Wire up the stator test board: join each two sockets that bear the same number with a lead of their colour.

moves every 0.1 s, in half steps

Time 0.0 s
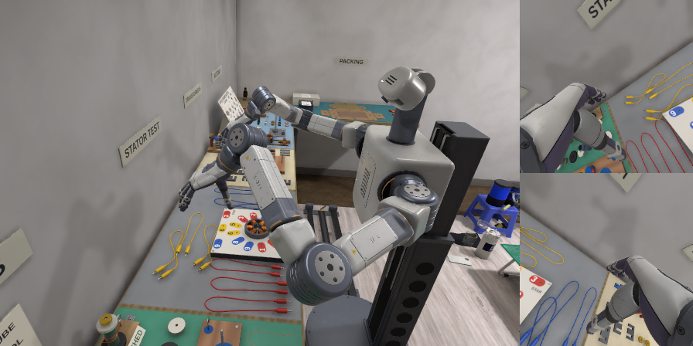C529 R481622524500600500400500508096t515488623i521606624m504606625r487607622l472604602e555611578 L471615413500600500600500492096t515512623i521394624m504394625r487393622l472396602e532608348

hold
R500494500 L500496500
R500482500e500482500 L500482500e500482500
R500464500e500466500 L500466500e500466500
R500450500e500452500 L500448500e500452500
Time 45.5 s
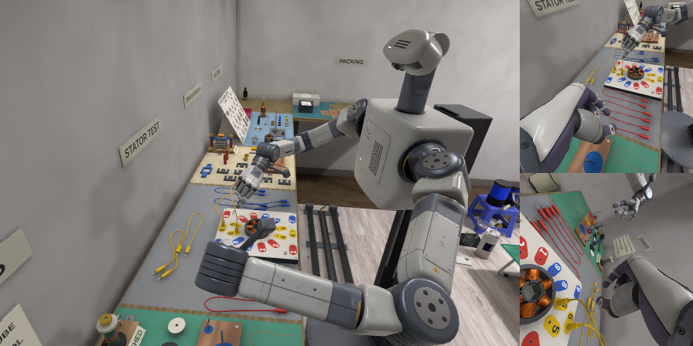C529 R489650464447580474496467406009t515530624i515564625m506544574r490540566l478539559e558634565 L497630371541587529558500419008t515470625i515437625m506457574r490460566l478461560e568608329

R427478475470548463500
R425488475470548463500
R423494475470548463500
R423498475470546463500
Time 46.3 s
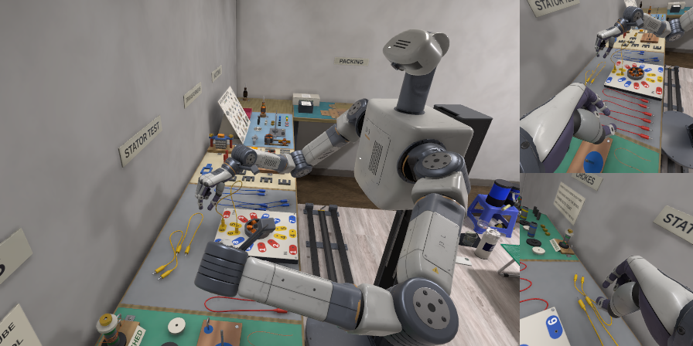C529 R460647455472589464426456449009t515530624i515564625m506544574r490540566l478539559e547646534 L497630371541587529558500418008t515470625i515437625m506457574r490460566l478461560e568608329

R440546478470548463500
R453558481472548463500e495512438
R466570485472546465500e495504468
R475576489472548465500e492496489
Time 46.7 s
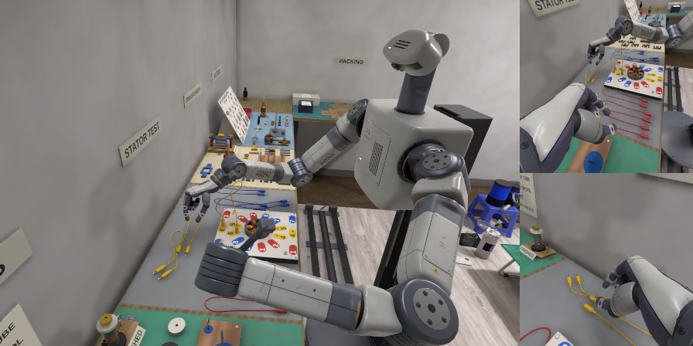C529 R449657450482586453404474488009t515530624i515564625m506544574r490540566l478539559e546648521 L497630371541587529558500418008t515470625i515437625m506457574r490460566l478461560e568608329

R486578491470546463500e495496495
R491576494473542467500e493494497
R492576493478534474500e498500492
R493564495486524482500
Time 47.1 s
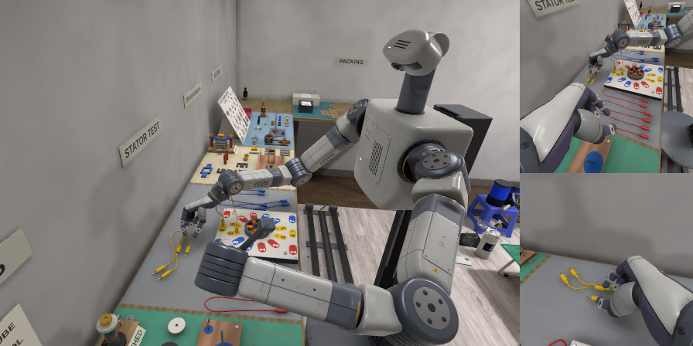C529 R447672448486580442402496518009t515530624i515564625m506544574r490540566l478539559e545648520 L497630371541587529558500418008t515470625i515437625m506457574r490460566l478461560e568608329

R497536496
R500512498
hold
hold
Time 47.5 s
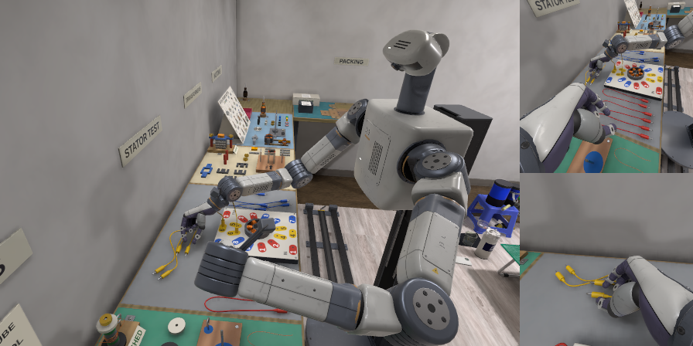C529 R446677447486579440403500523009t515530624i515564625m506544574r490540566l478539559e545648518 L497630371541587529558500419008t515470625i515437625m506457574r490460566l478461560e568608329

R496508493500486500500
R493518487500476500500
R491524488500474500500
R493524487500480500500
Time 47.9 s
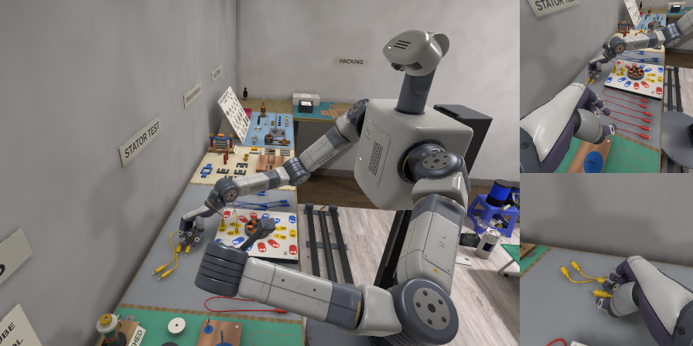C529 R446680445493579439401500511009t515530624i515564625m506544574r490540566l478539559e542646519 L497630371541587529558500419008t515470625i515437625m506457574r490460566l478461560e568608329

R496524491
R499522494500496500500t500505500i500496500
R497516496
R496510499t500505500i500495500
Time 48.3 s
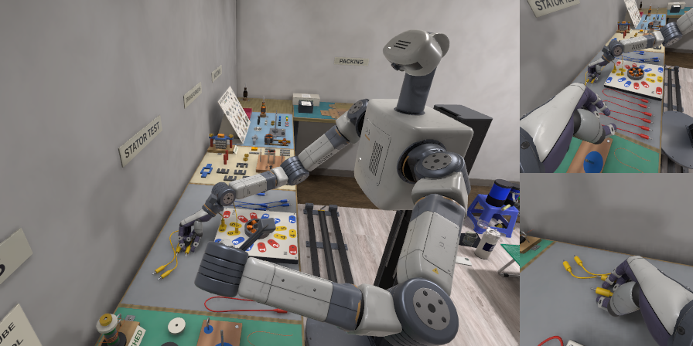C529 R445684444496579439400500506005t516532625i515561625m506544574r490540566l478539559e541645518 L497630371541587529558500419008t515470625i515437625m506457574r490460566l478461560e568608329

R496508501t499505500i500495500
Rt499505500i501495500
Rt498502499i500499499
Rt499508497i501493497m500500499r500500499l501500499
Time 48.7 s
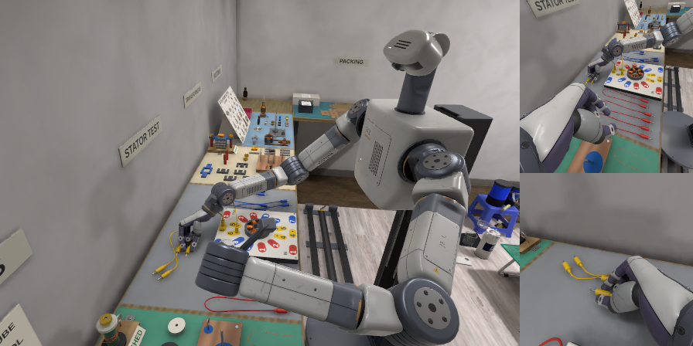C529 R445684444496579438400500506002t517534625i516558626m506544574r490540566l478539559e541644518 L497630371540587529558500419008t515470625i515437625m506457574r490460566l478461560e568608329

Rt500515494i502488495m500500497r500500497l501500497
R500496500502500502500t500519493i503484494
R504478501505498503500m500500497r500500497
R508452500510490510500t500514495i502487495m500500497r500500497l501500498
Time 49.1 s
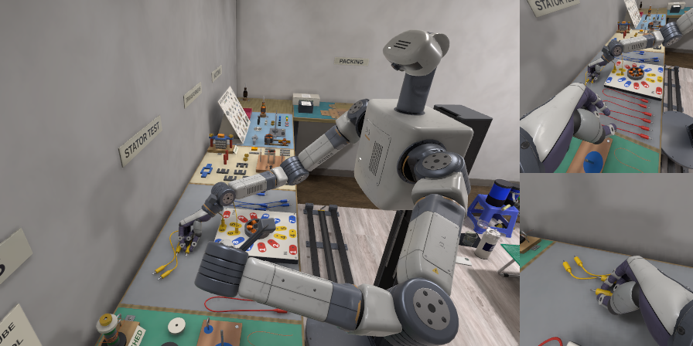C529 R445683444496580440400499506000t516536624i516557625m506544571r490540563l479539557e541645518 L497630371541587529558500419008t515470625i515437625m506457574r490460566l478461560e568608329

R510430500523480520500t500508497i501492497m500500497l501501498
R510416500532470528500t500506498i500494498m500500497r500500497l500500498
R510410500538466533500t501508498i501493498m500500497r500501497l500500498e471462539
R519414504540464534500t501510497i501491497m500500497l500500498
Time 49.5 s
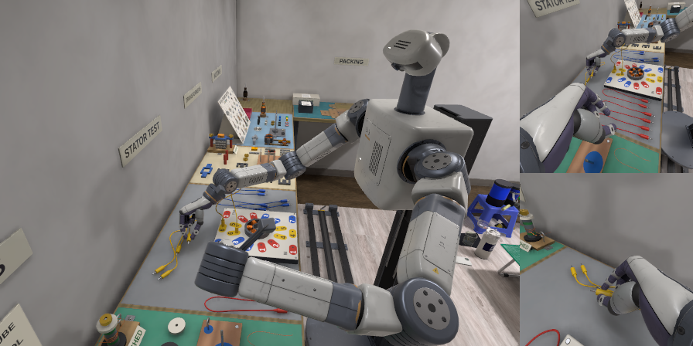C529 R447668445491589455402483487001t516535624i516558625m506544568r490540560l479540554e538640524 L497630371541587529558500419008t515470625i515437625m506457574r490460566l478461560e568608329

R531418512540464534500t502512496i502489496m500500497r500501497l500501498
R545430521540464534500t501513496i502487496m500500497l500501498
R560446530540464534500t502515495i503486495m500500497r500501498
R571466536540464534500t502516494i503484494m500501498l500501499
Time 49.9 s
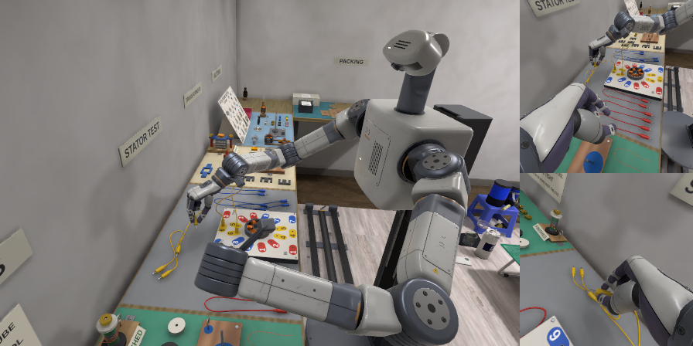C529 R453655448479594474413470462000t516536624i516557625m507545565r490541557l478541552e536634535 L497630371541587529558500419008t515470625i515437625m506457574r490460566l478461560e568608329

R576482541540464534500r500501499l500501499
R579490543540464534500t502517494r500501499
R581494544540464533500r500502499
R581494544540464533500e531470577
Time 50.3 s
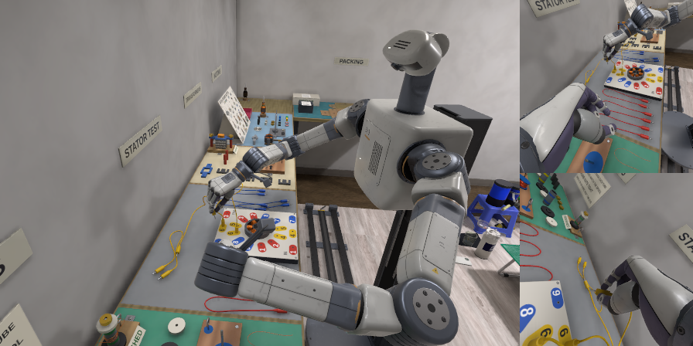C529 R469651458458591494436466431000t516536624i517557625m507545563r490542556l478542551e541631550 L497630371541587529558500419008t515470625i515437625m506457574r490460566l478461560e568608329

R579496545540464533500e532466573
R577502545540464534500e535468570
R577514545540466534500e543474567
R568534541540466534500
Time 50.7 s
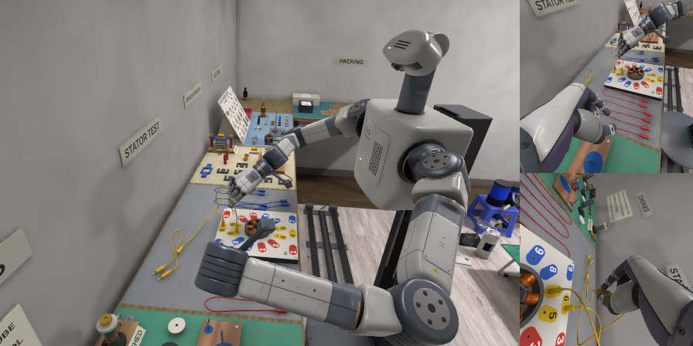C529 R484651467438578505463476410000t516536624i517557625m507545563r490543556l478542551e549626565 L497631371541587529558500419008t515470625i515437625m506457574r490460566l478461560e568608329

R550558532540466533500t502515495i502485494
R527576523537466531500t502509497i501491496m500500499
R509582512534470527500t501507498i500493497
R497572505525478519500i500493498m500499500
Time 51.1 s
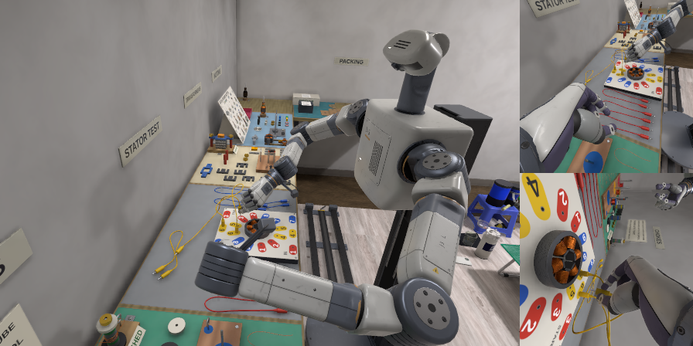C529 R490663472421561507487495401001t517536624i516557625m507545562r490543556l478542551e556625570 L497630371541587529558500419008t515470625i515437625m506457574r490460566l478461560e568608329

R494554499512490510500r500500501
R496536499l501500501
hold
hold
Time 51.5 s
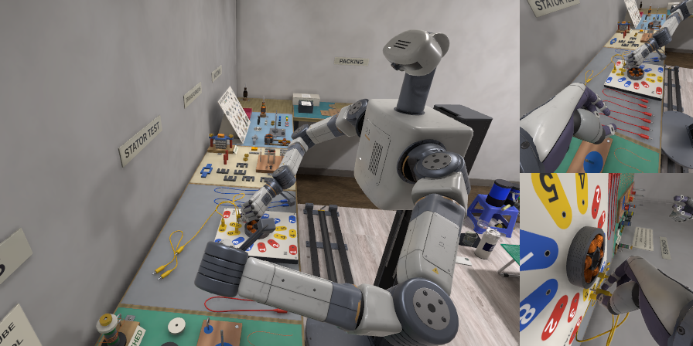C529 R489671472418557507492501400001t517535624i516558626m507544563r490543557l478542551e557628569 L497630371541587529558500419008t515470625i515437625m506457574r490460566l478461560e568608329

hold
hold
hold
hold
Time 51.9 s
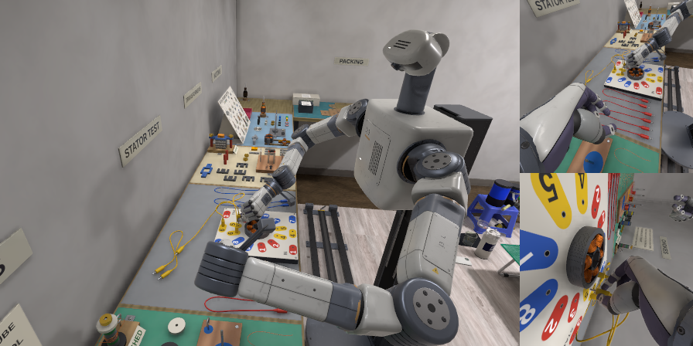C529 R489671472418557507492500400001t517535624i516558626m507544563r490543557l479542552e557628569 L497630371541587529558500419008t515470625i515437625m506457574r490460566l478461560e568608329

R498506500
R498510498498500500500
R498512498
R500510500
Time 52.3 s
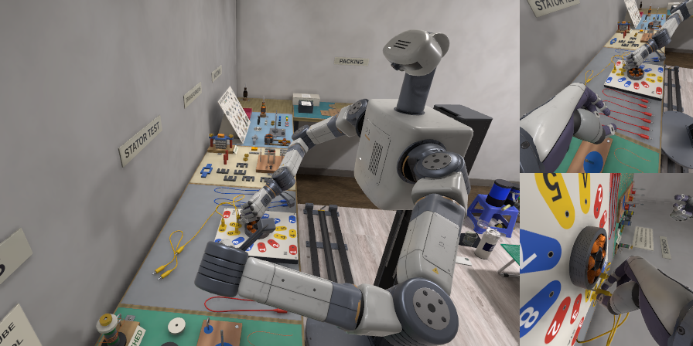C529 R489672472418557507491499400001t517535624i516558626m507544563r490543557l479542552e557629569 L497630371541587529558500419008t515470625i515437625m506457574r490460566l478461560e568608329

R500508500
R500508500
R500506500
hold
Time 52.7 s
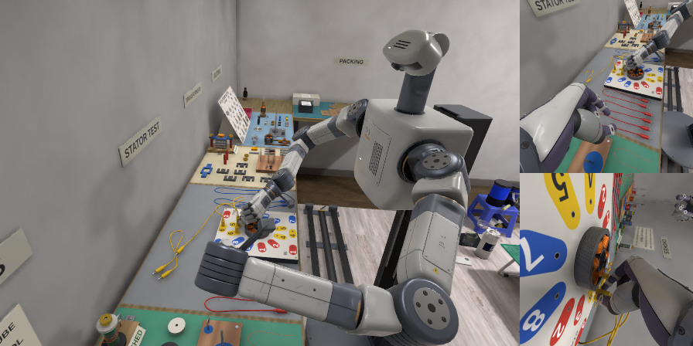C529 R489674472418557507492499400001t517535624i516558626m507544563r490543557l479542552e558630568 L497630371541587529558500419008t515470625i515437625m506457574r490460566l478461560e568608329

hold
hold
R500502500498500500500
R500502500496500501500
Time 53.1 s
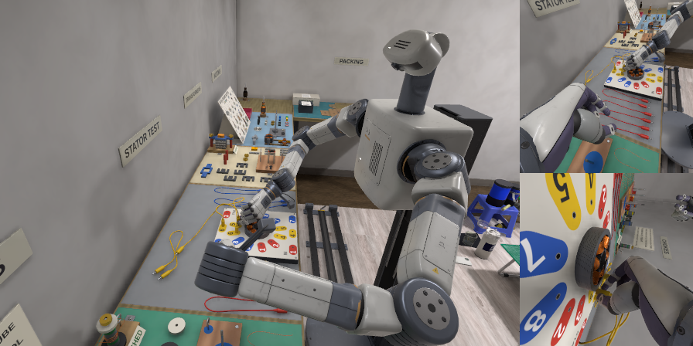C529 R489674472418557506492499400001t516536624i516558626m507544563r490543557l479542552e558630568 L497630371541587529558500419008t515470625i515437625m506457574r490460566l478461560e568608329

R498504502
R498506502
Ri501491497
R500508500t502510497i502489496
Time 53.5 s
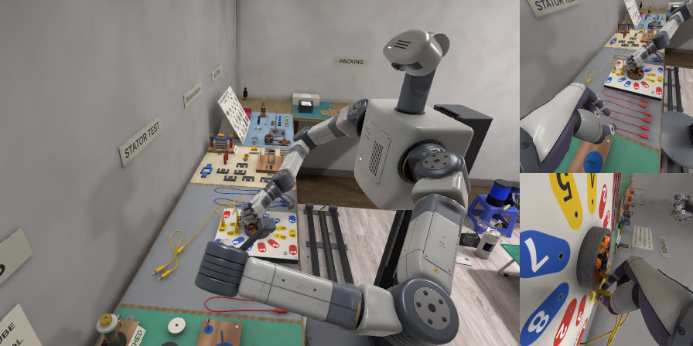C529 R489674472418557506492498400000t516536624i516558626m507544563r490543557l479542552e559631569 L497630371541587529558500419008t515470625i515437625m506457574r490460566l478461560e568608329

R500510500t502511497i502488496r499500499l500500499
Rt502513496i502486495
R498510502t503515495i503485494
Rt503516494i503483493m500501500
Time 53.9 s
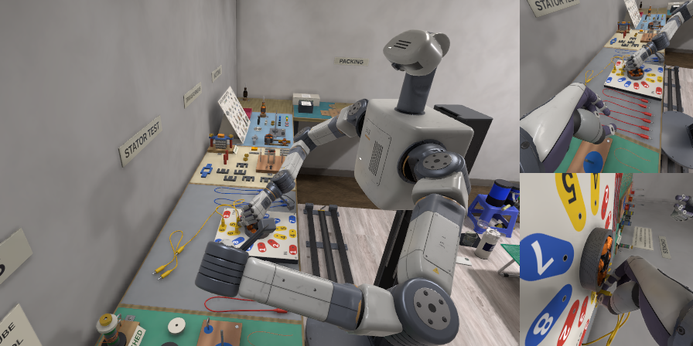C529 R489675472418557505492498400000t516536624i516557625m507544563r490543556l478542551e559631568 L497630371541587529558500419008t515470625i515437625m506457574r490460566l478461560e568608329

R498506502
hold
hold
hold
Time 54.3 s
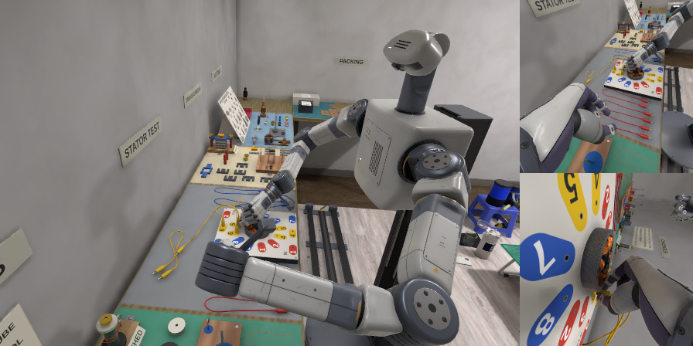C529 R489675472418557505492497400000t516536624i516557625m507545563r489543556l478542551e560631569 L497630371541587529558500419008t515470625i515437625m506457574r490460566l478461560e568608329

Rt503515495i503485494
R498504500t501507498i501493498
R498500500t500499500i500501500
R494492501502500491500t500498500i499502500
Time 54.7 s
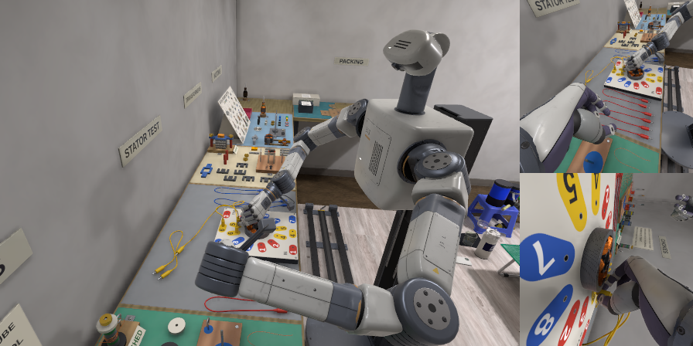C529 R489675472418557506492498400002t516535624i516559626m507545563r489543556l478542551e559631568 L497630371541587529558500419008t515470625i515437625m506457574r490460566l478461560e568608329

R490486500505500483500t500497500i499503500
R490486500503500485500i500502500
hold
hold
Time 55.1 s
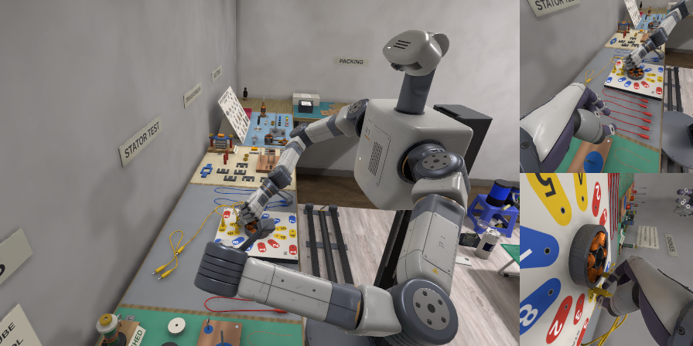C529 R487674472423563507491500400005t516532624i516561625m507545563r489543556l478542551e555627569 L497630371541587529558500418008t515470625i515437625m506457574r490460566l478461560e568608329

Rm500499503r500498502l500499502
Ri500501500m500499504r500497504l500499503
Rt499499500m500499507r500498507l501497504
R498500500m500500504l501499505
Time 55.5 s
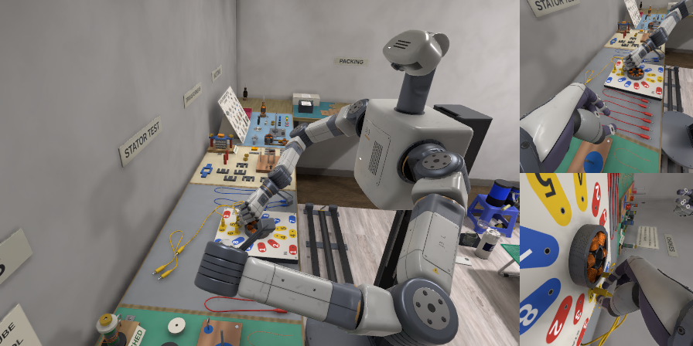C529 R487673472423563506492500400005t516532624i516562626m507544567r490540560l478540554e555627569 L497630371541587529558500419008t515470625i515437625m506457574r490460566l478461560e568608329

R498500500t499504500i500495500m499499507r500500506l501499506
hold
Ri500494500
Rt501507498i501491497
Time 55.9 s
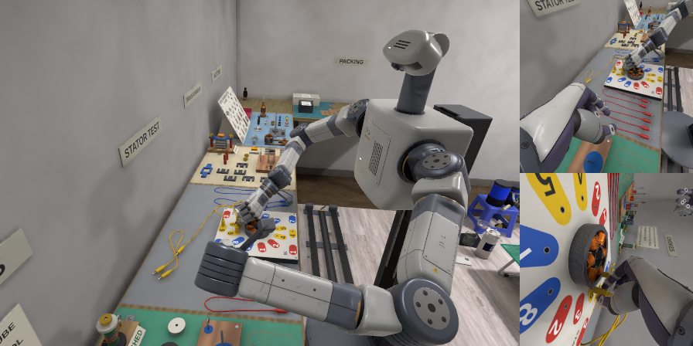C529 R487673472423563506492500400002t515534625i516559626m506543574r490540566l479539559e555627569 L497630371541587529558500419008t515470625i515437625m506457574r490460566l478461560e568608329

Rt502522491i504477490m500500498r500500498l500500498
Rt505535482i508466480m500500497r500500497l501500497
R500502502t505538480i507464478
R501510506502500498500i505462476m500500497r500500497l501501497
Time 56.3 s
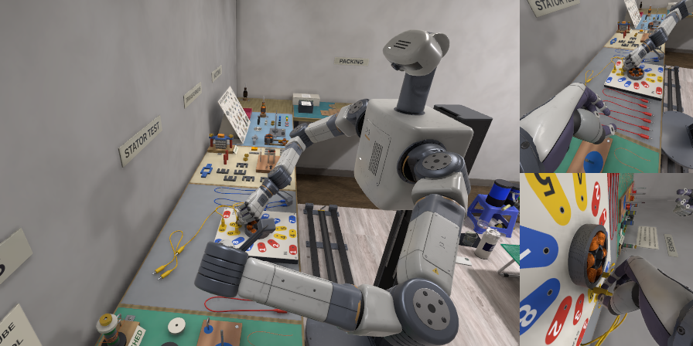C529 R487673472423563506492500400000t515536624i517557625m506543571r490540563l479539557e555627569 L497630371541587529558500419008t515470625i515437625m506457574r490460566l478461560e568608329

R504516507503500495500i508463477m501500497r500500497
R504524507t506537480m501500497l500500498
R502530508503502495500m500500497r500501497l500500498
R500532508
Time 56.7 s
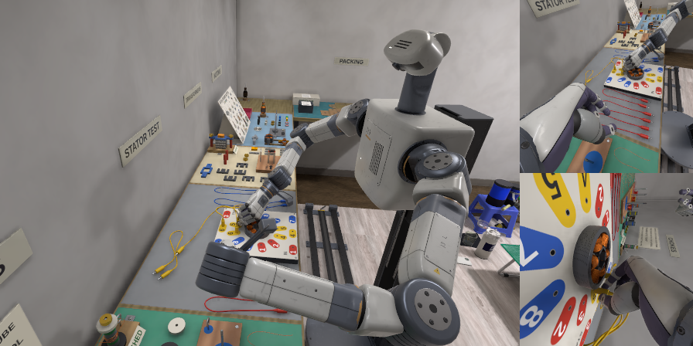C529 R488676473424564507492501400000t513537623i516558626m507543567r490541560l479540554e555627568 L497630371540587529558500419008t515470625i515437625m506457574r490460566l478461560e568608329

R500526510t508535481m500500497r500501497l500501498
R501512506502500498500
R501504504500500500500m500500497r500501498l500501498
R500498500
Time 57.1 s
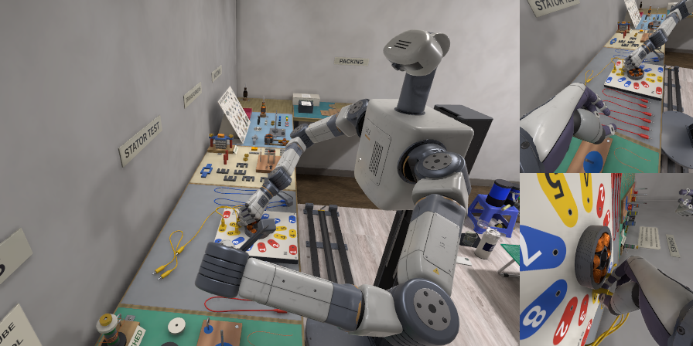C529 R488675473423564506492500400000t513537623i516558626m507544565r490541558l478541552e555627569 L497630371541587529558500419008t515470625i515437625m506457574r490460566l478461560e568608329

R500496498500500502500
R500502502502500500500t506536480i508462477m500501499r500501499l500501499
R501508506502500498500t503527488i505472486
R502504502t501508497i502491497l500500501
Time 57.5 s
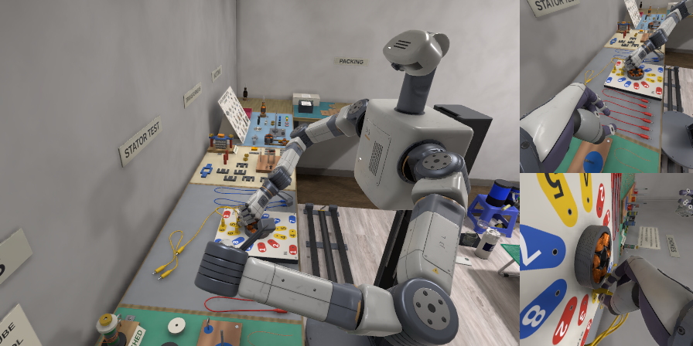C529 R488675473423564506492500400000t514537623i516558626m507544563r490543556l478542551e555627569 L497630371541587529558500419008t515470625i515437625m506457574r490460566l478461560e568608329

R502498500500500500500t500499500i499501500m500499501r500499501l500499501
R502496498t500496500i499503500
Rt500495500i499505500
Rt501494500m500501504r500500503l501499503
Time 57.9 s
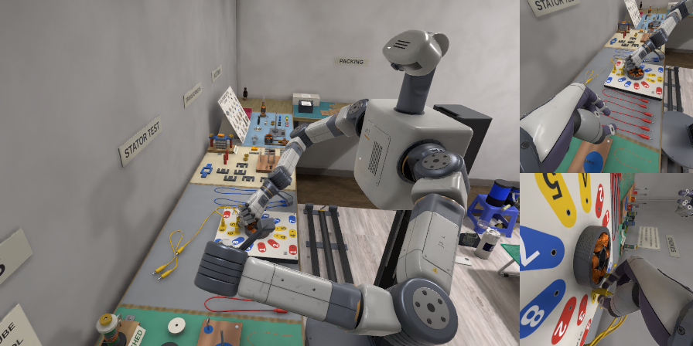C529 R488675472423564506492500400005t514533624i515563626m507543564r490542557l478541552e555627569 L497630371541587529558500419008t515470625i515437625m506457574r490460566l478461560e568608329

Rt501496501m500500504r500499504
Rm500498505r500499503
R510492500m500500506r500498504l501498503
R524480499i500499499l501498503
